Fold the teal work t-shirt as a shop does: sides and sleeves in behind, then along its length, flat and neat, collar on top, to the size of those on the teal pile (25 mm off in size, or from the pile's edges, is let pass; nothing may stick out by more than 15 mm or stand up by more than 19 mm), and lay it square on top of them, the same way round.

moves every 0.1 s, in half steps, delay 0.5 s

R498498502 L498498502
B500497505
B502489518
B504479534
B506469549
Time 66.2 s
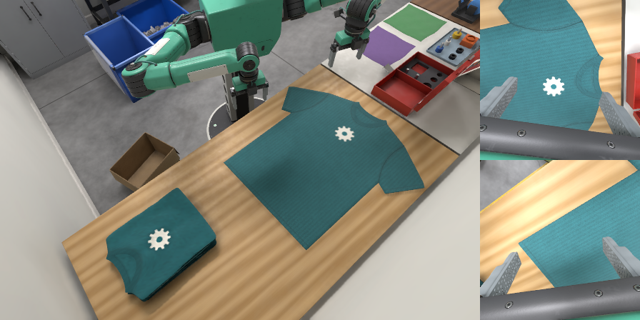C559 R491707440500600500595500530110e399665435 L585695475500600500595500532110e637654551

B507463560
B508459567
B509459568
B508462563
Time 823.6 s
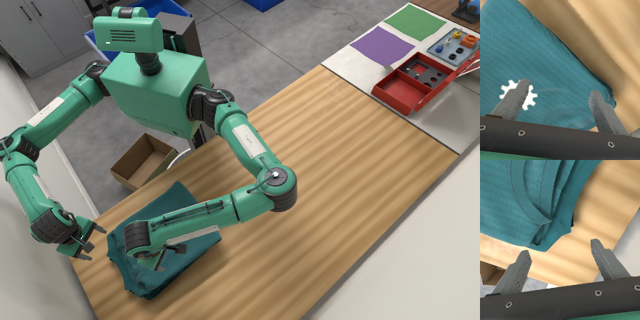C559 R359730313507600503464506407080e294687381 L422728301505600504464506407080e506668331

R499512520505526488500 L448518459504526492500
R499514518505524488500 L452518461502524492500
R499512516505520488500 L458516465502522492500
R501510514504516492500 L467514474502518494500
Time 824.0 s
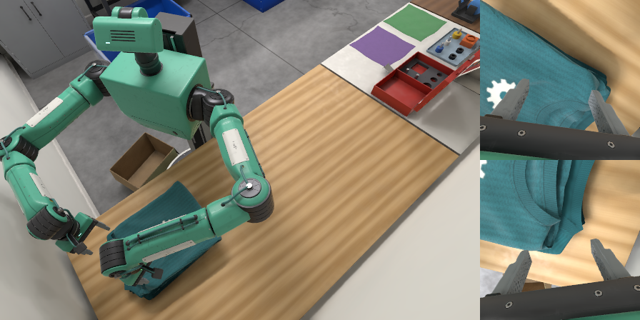C559 R359732317517598505447513416080e289691385 L412730292513599507446513417080e490669324

R501508510504512494500 L475510483502512496500
R502502506 L486504491500506498500
R500500504500502498500 L496500498
hold
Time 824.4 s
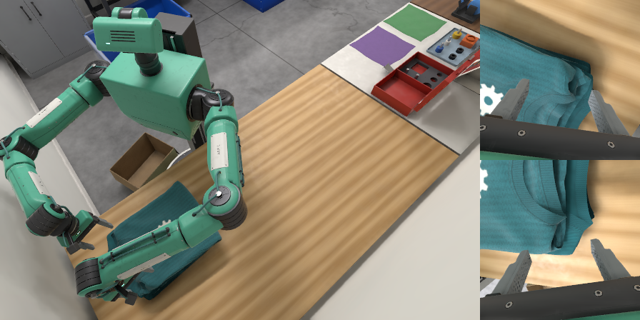C559 R359735321527596505434522429080e285696389 L401734282520598508432520429080e472670321

R500498502
hold
hold
R502498502 L502498502
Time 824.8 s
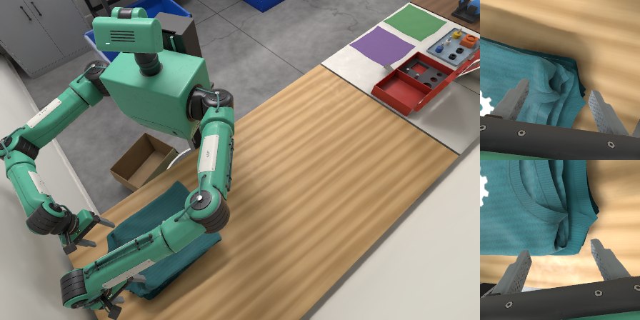C559 R359737323532595505429527435080e283699391 L395737278525597509427524437080e462673320

R502498500 L502498500
L502498500
hold
hold
R506500504498500504470 L502498506500502504478
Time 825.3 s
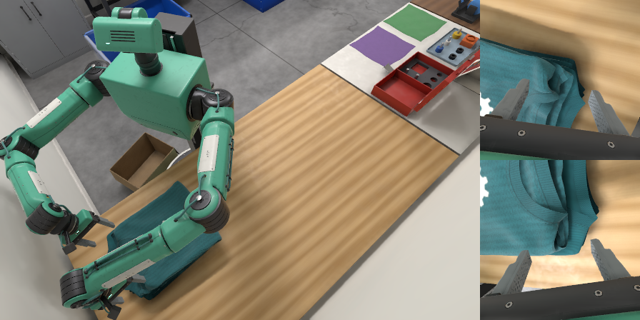C559 R359737323532595505429527436080e282699391 L395737278525597508426524437080e462673320

R510500507497500510500 L506500508498502508500
R514500509495502514500 L509502511493500512500
R516502509495502518500 L511502513493500516500
R516506509493502522500 L509506515491502518500
R516508509492502526500 L509510515491502520500e552504505
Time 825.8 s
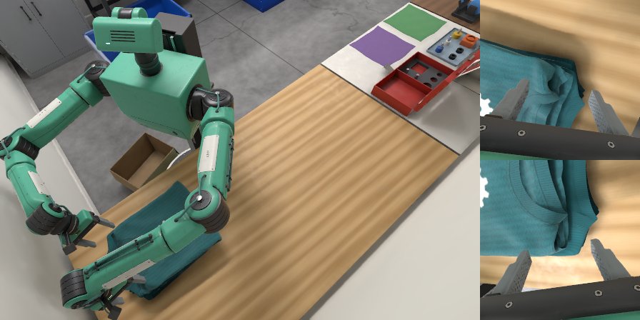C559 R359737323532595505429527436080e283699391 L396737277524597508426524437080e462673320

R514510509492502528500 L507512514491502521500
R510512507490502527500 L505512512491500521500
R506512506491502525500 L503516510491500521500
R500514504493502524500 L500516506491502521500
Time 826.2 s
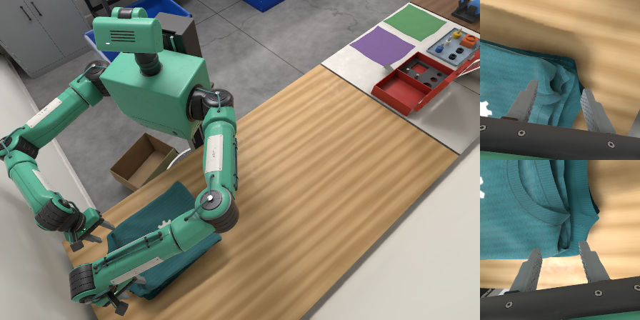C559 R362738324523597502426519436050e285696389 L397738279516599504424516437058e470673320

R498516504495502518500 L498518502493502516500
R498518502497502510500 L498522502496500508500
R498522502498500504500 L498524502
R498524502 L498522502
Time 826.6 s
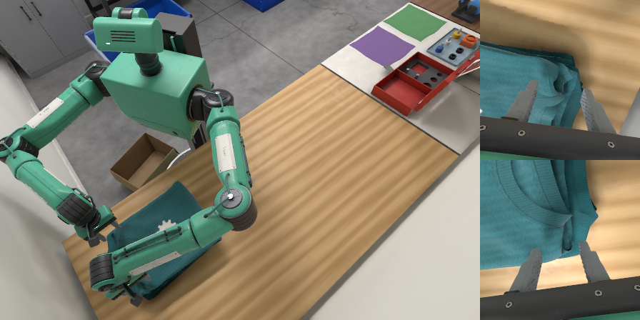C559 R365740325503600495423499436050e290691385 L399741282501600497422499437058e482674322

R498520504500500500500 L500518504
R500514504 L500512504
L500506502
hold
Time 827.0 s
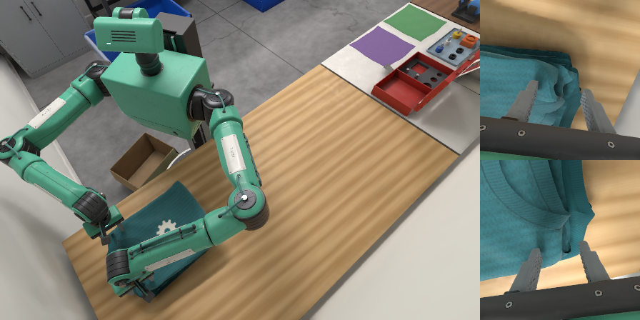C559 R365744325490599492423487438050e293690382 L399745282490599492423487438058e489678323

hold
hold
hold
R498500502
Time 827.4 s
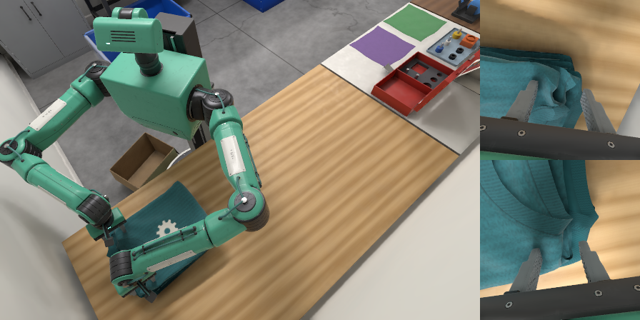C559 R365749325489599491423486438050e294692382 L399750282490599492423487438058e489680322

L500500502
R500502502 L498502502
L498504502
L500504502
R498500502 L500504502
R498502502
hold
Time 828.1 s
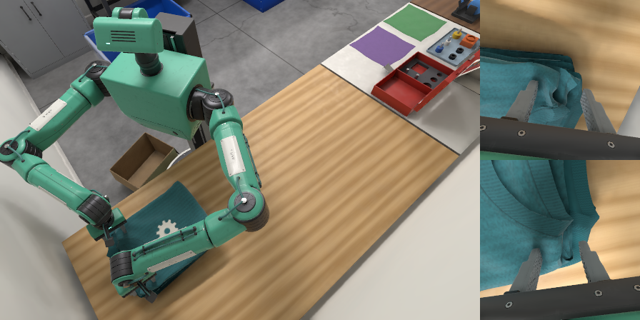C559 R365749325489599491423486438050e294692382 L399750282490599492423487438058e489681322

hold
hold
L500504502
R500504502 L500506502
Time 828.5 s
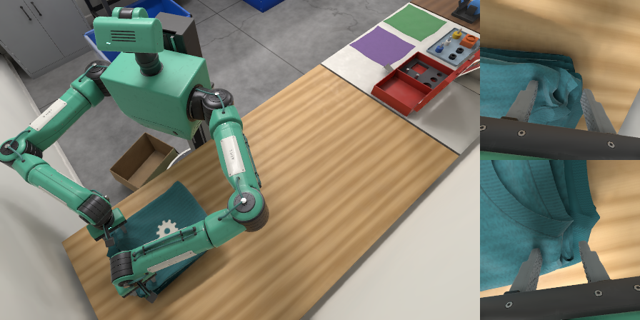C559 R365749325489599491423486438050e294692382 L398751282490599492423487438058e488681322

R498506502 L498506500
L498508500
R498506500
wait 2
R498506500
hold
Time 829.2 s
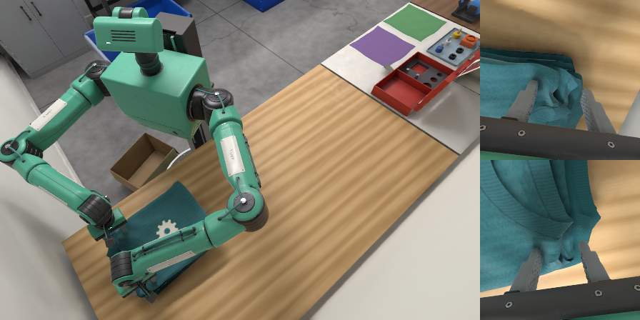C559 R365750325489599491423486438050e294693382 L398751282490599492423487438058e488681322

R498508502
L500510502
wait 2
R498508500500500502496 L498508500498500502494
R500506502 L502508502496500506500
R502506504498500502494 L504506504493500510488
L506506506493500510500
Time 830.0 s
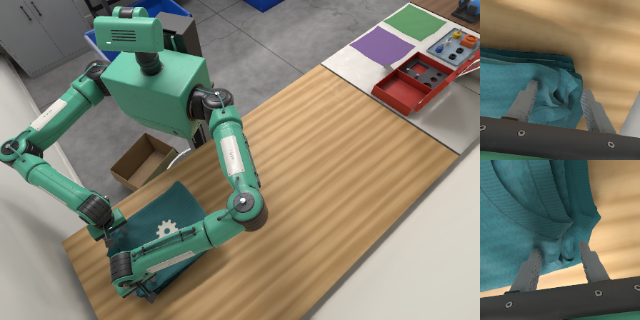C559 R365750325490599492423487438050e294693382 L398751282491599492423488438058e488681322

R500508502500500500496 L504506506494500508493
R502508504 L506508506494500506500
R502506504500500500496 L504508506496502506494
R502506504 L506510506
R500506504500500500500 L504510506
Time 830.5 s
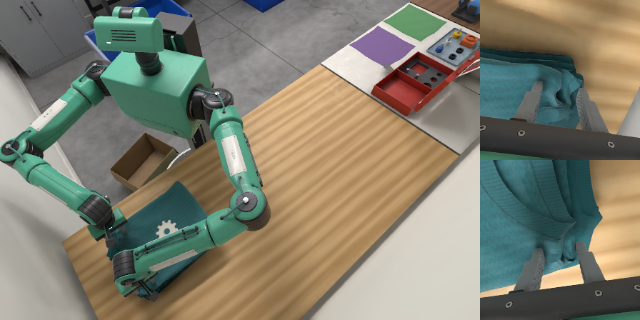C559 R365750326490599492423487438042e294693382 L399751282488599490423484438045e490682323

L504510504
R500506502
hold
hold
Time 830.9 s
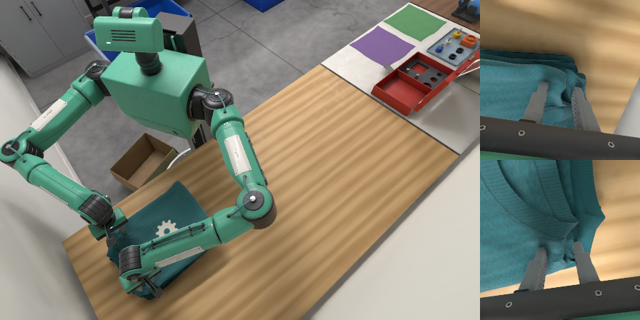C559 R366750326491599492423488437034e294693382 L400751283483598487424479439032e495682324

R500506504500500500495 L502510504500500498496
R502506504502500500500 L504510506498500500500
R504506504502500498494 L506510506498500504493
R504506504 L506508506498500504500
R502506504500500500492 L506508506498500502492
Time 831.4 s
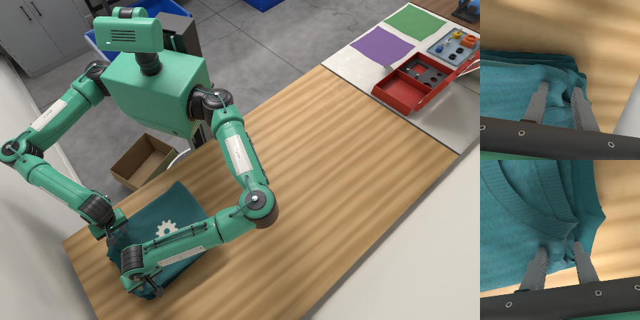C559 R366750326491599492423488438034e294694382 L400751284482597486424478439031e496682324

R504506506 L506510506
R504504506498500502496 L504510504500500500497
R504504506 L504510506502500498500
R504506504498500502500 L504508506
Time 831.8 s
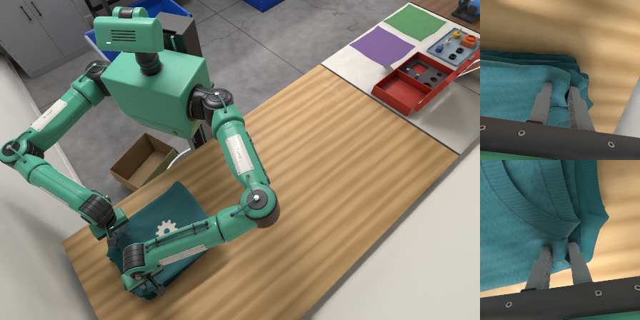C559 R367751327492599494423490437023e294694382 L401751284481597485424476439022e497683325

hold
R502504504500500502500 L504508504500500498500
R502506504
R502506504500500500503 L504508504500500498503
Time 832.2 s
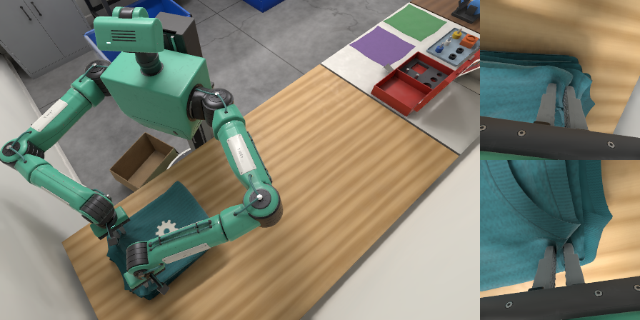C559 R368751328492599493423490437011e294694382 L402751285480597485424475440011e499683325

R502506504500500500503
hold
hold
hold
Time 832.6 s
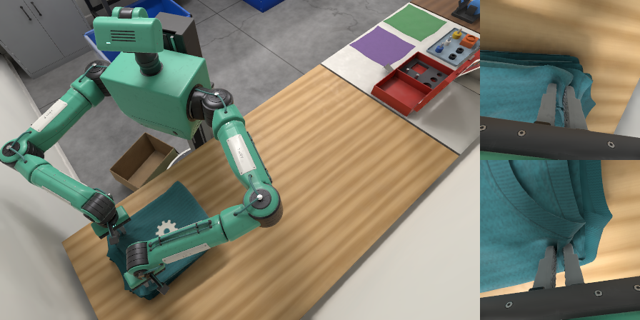C559 R368751328491599492423488438011e294694381 L402751285481597485424476440011e499683325

hold
hold
hold
hold
hold
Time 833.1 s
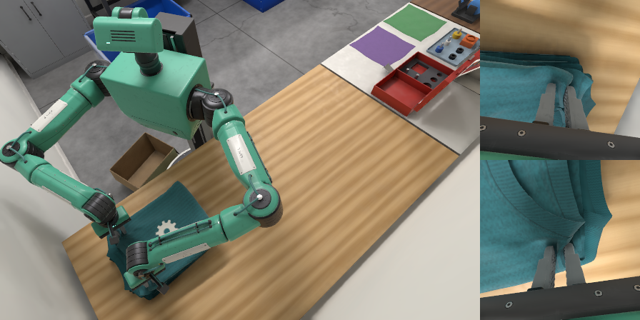C559 R368751328491599492423488438013e294694381 L402751285481597485424476440013e499683325

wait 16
R502506504502500500494 L502510504502500498495
R504504504 L504508506
R504504506500500500495 L504506506500500498495
R502504504 L504508504
R502504504 L504506506
hold
R502504504
L502508504
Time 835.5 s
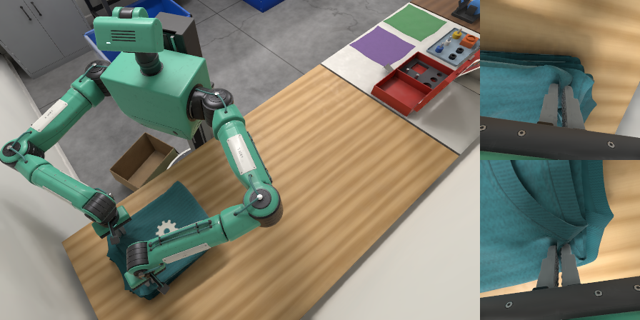C559 R368751328491599493423488438005e295694381 L403752285481597485424476439007e499683325

hold
R502504504
hold
hold
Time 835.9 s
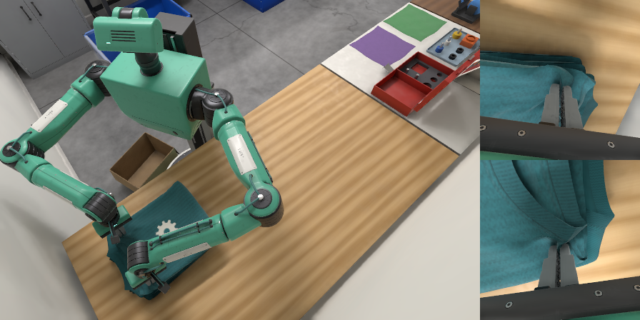C559 R368751328491599492423488438003e295694381 L403752286482597485424476440004e499683325

R502500504502500498500 L502504504504500496500
R502498504504500496500 L502502504506500494500
R500494504504500494500 L502498504509498490500
R498490504506498492500 L502494504511498487500
R498486502509498490500 L500490504511500485500
R496484502509500488500 L496486504511500485500
R496484500509500488500 L496484502511500485500
R494486500509500488500 L494484500511500485500
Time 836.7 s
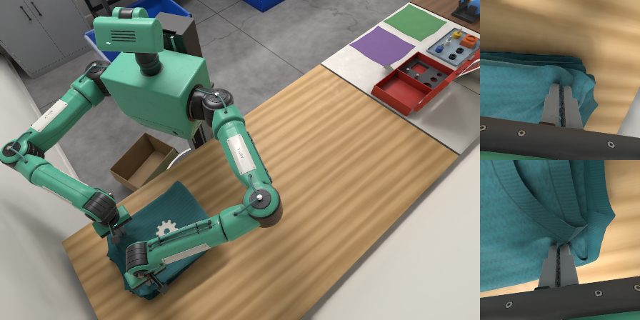C559 R369750328492599494423489438002e295694381 L403752286483598487424479439004e498683325

R496488498509500490500 L494486498511500487500
R494490498507500490500 L494488498509500488500
R496492498504500492500 L496490500507500490500
R496494500504502496500 L498494502504500494500
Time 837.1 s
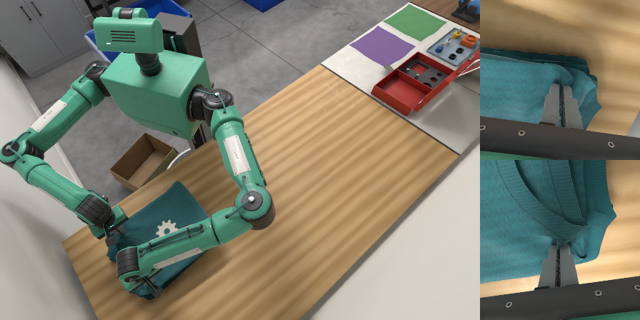C559 R368748328499600499423498437002e293694382 L403750286493600495423491437004e492681323

R498496502502500498500 L498496502502500496500
hold
hold
hold
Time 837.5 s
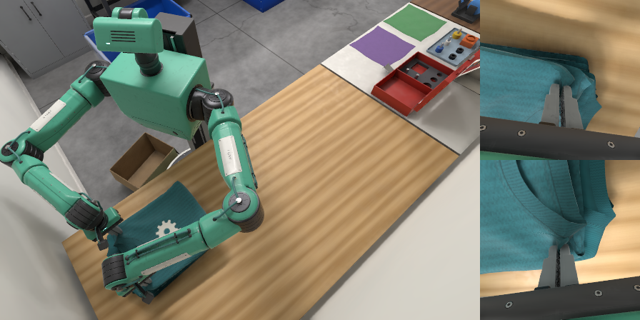C559 R367746327506600505423508437002e292695383 L402747285503600503422504437004e485679321

hold
hold
hold
R498498502 L498498502
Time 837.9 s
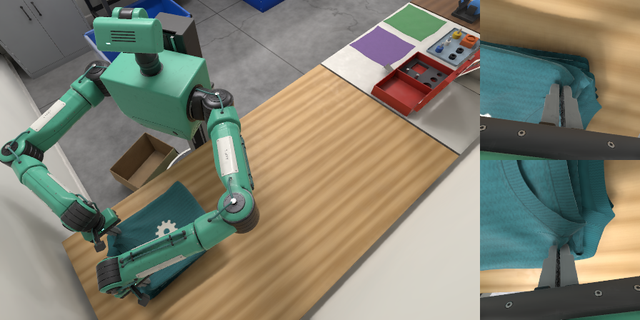C559 R367745327508599507423511437002e292696383 L402746285506600505423508437004e482679321

R496496500500500498500 L496496500502500498500
R494496500502502496500 L496496500
R494496498504502496500 L494496498502500496500
R494494498504500496500 L492494498504500494500
R492494498504500494500 L492492498504500494500
R490494497504500494500 L492492496504500494500
R492494496504500494500 L492492496504500494500
R492494496504500494500 L492492496504500494500
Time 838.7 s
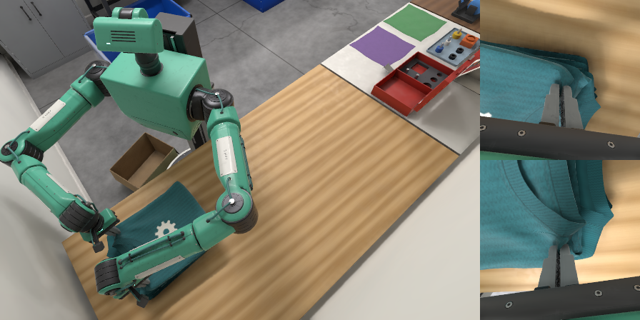C559 R366745327510599508423513437002e291696384 L401746284507600506423509437004e481679321

R492494496504500494500 L492492496504500494500
R492494498504500494500 L490494497504500494500e466494498
R492496498504500494500 L492494498504500494500
R492496498 L492492496502500494500
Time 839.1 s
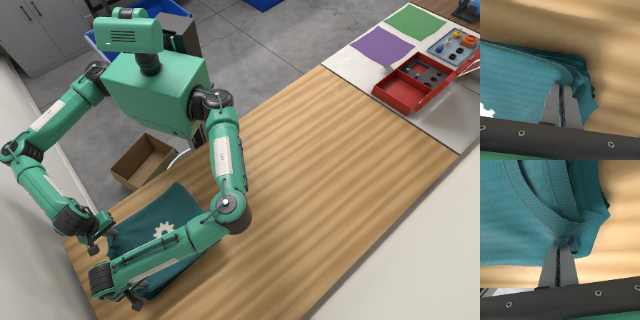C559 R365744326513598511423518438002e291697384 L400745283511599509423514437004e476679320

R492494498502500496500 L494494496502500494500
R494494498502500496500 L496494498
L498496500502500498500
L498496502
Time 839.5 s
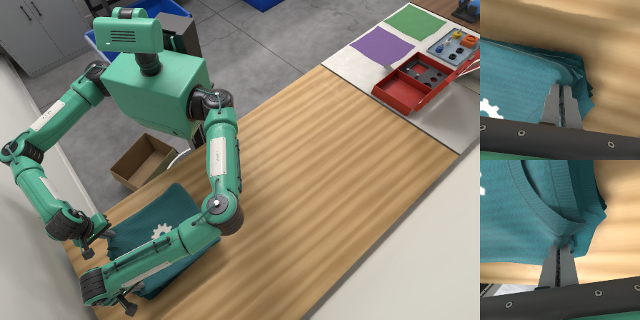C559 R363743324518597515424523439002e290697384 L398744282515598513424519438004e471678320

hold
hold
hold
hold
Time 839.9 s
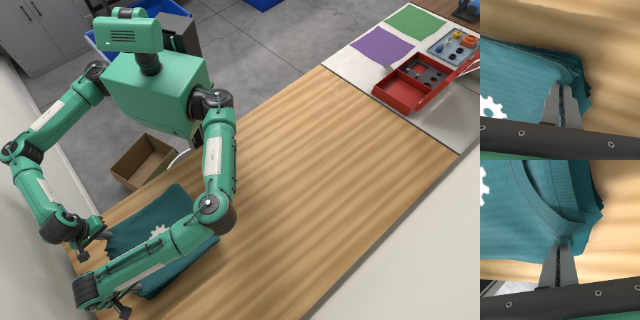C559 R362742323521596517425527439002e290698385 L397743280518597515425523438004e466677320

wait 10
R498498500 L498498500
R496498500 L496498500
R492498498502500498500 L494498498
R490498495 L492498496
R490498493 L490498495
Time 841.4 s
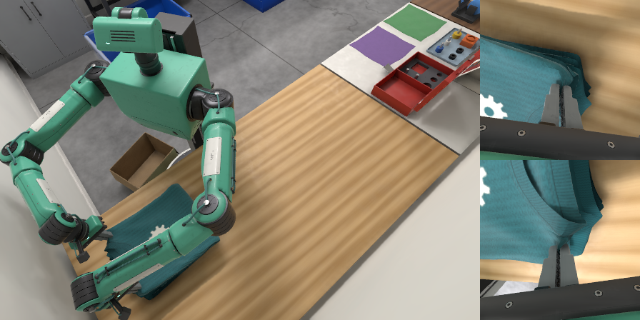C559 R362742323521596517425527439002e290698385 L396743280518597515425524438004e466677319

R488498493 L488498493
R488496493500500498500 L488498493500502500500
R486498491 L488498493
R486498491502500500500 L488498493
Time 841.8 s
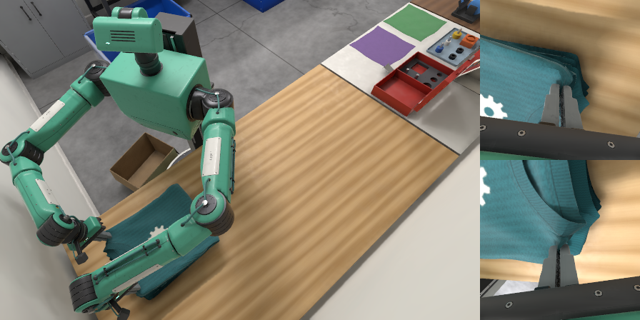C559 R360742322522596518425528440002e290698385 L396743279518597515425524438004e465678319

R488500493 L488498493498500498500
R490500493500500500500 L488498493
R488502493 L488500493
R486504493 L488504493
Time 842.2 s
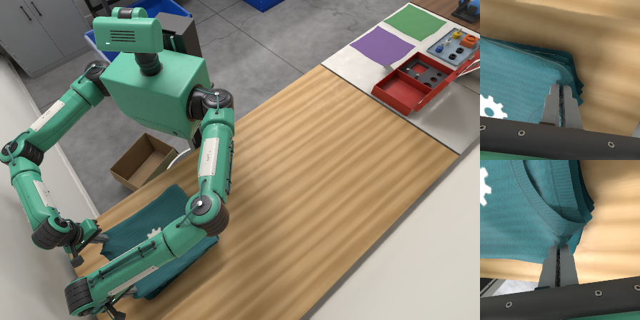C559 R358742320523596518426529440002e290698385 L393743277518597516424524439004e461678319

R488506493 L488506493
R490506493 L490506495
R492504496 L492504496
R494502498 L494504498
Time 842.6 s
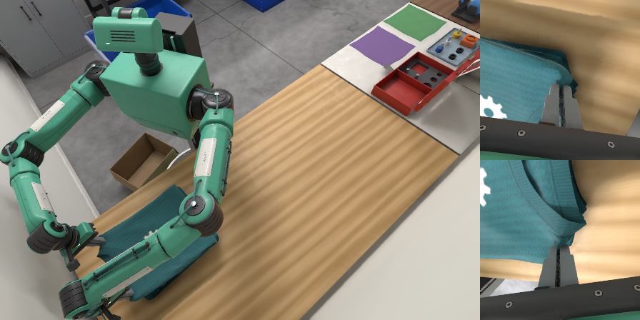C559 R356742318523596519426530440002e291698384 L390743275519597515425524439004e457679320

R496502498 L496502500
hold
hold
hold
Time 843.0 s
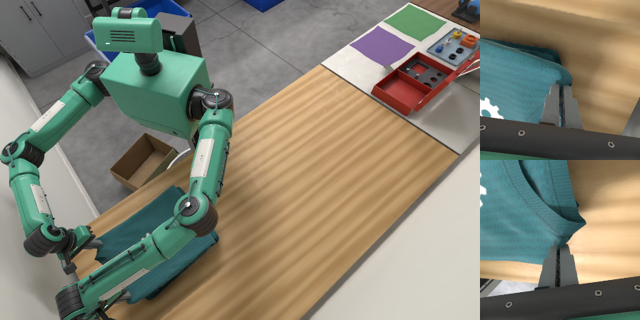C559 R353744316523596519426530440002e291698384 L388745274519597515425524439004e453680320

hold
hold
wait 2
L500498502
hold
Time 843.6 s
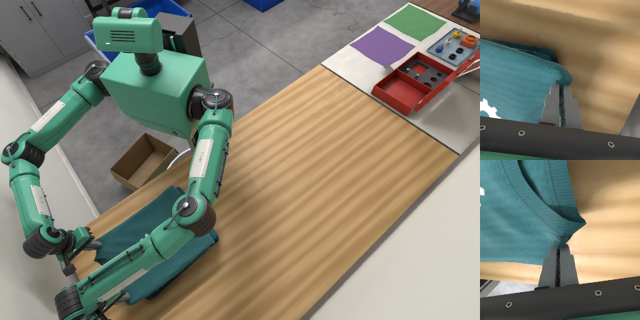C559 R353745316523596519426529440002e291698384 L387745273519597515425524439004e452681320

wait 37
R500500502 L502500502
R500502502 L500502502
R500504504 L500504502
R500506504 L500506502
R500510502 L500510502500500502500
R500512502 L500510502
R500510502 L502510502
R500508502 L500508502
R500506502 L500506502
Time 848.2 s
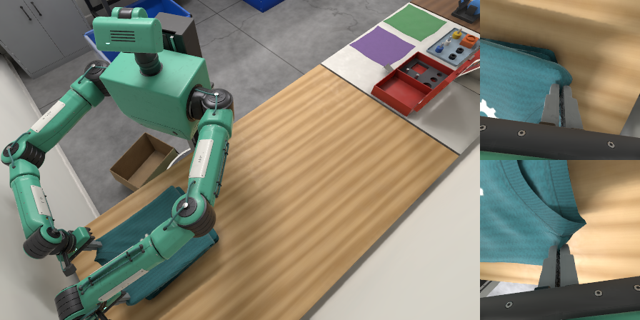C559 R353745316523596519426529440002e291699384 L387746273519597515425524439004e451681320

R500504502 L500504502
hold
hold
hold
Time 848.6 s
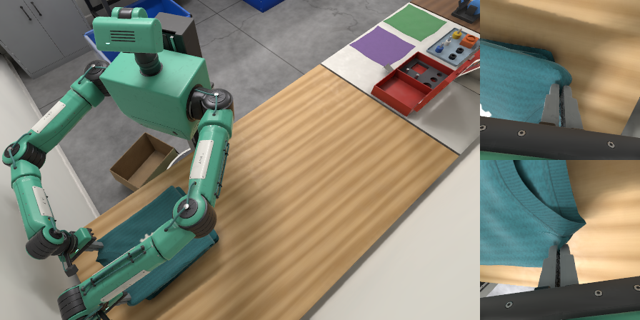C559 R352748316523596519426529440002e291700385 L387749273518597515424524439004e452683320

hold
R498498500498498500515 L498498502502500500514
R496496498 L496498500
R494496498 L494496500
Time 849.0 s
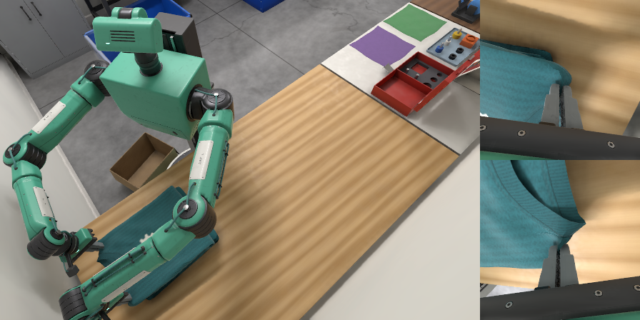C559 R352749316523596519426529440002e291701385 L387750273518597515424524439004e452684320

R496496498 L496494500
R496494500 L496494500
R498494500 L498492500
R498496500 L498494500
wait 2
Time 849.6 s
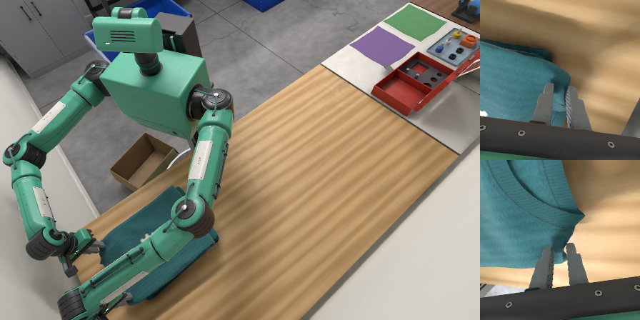C559 R352749315523596518426529439017e291700385 L386750272518597516424524439018e450684320

hold
hold
R498488500 L500488502
R494478498498502502500 L498478500498500500500e488488503
